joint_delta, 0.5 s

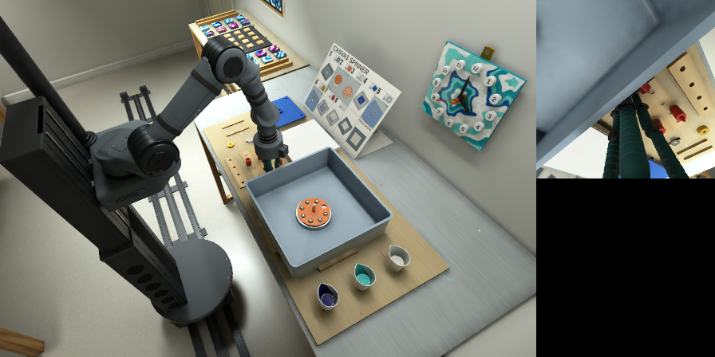R joints 52 -61 51 113 -5 18 94, 494 -72 849, 0 0 -100, -100 -1 0, 26. Torso joints 831. Base. Camera 228 -768 1737, 21 60 -77, 90 -43 -9

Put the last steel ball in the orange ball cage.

R503496498507502494502484
